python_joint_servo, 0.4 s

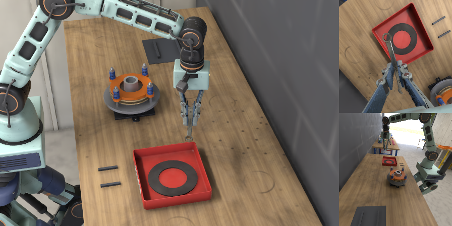R joints 12 26 -9 81 4 73 84, 533 -174 201, -1 0 -100, -96 27 1, 12. Torso joints 328. Base. Camera 245 -1392 1231, 14 76 -63, 98 -19 -1
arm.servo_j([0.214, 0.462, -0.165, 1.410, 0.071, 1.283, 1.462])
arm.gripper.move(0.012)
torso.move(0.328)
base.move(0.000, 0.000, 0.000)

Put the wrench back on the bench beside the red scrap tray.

arm.servo_j([0.212, 0.459, -0.165, 1.414, 0.070, 1.282, 1.464])
arm.gripper.move(0.000)
base.move(0.030, -0.043, -0.001)
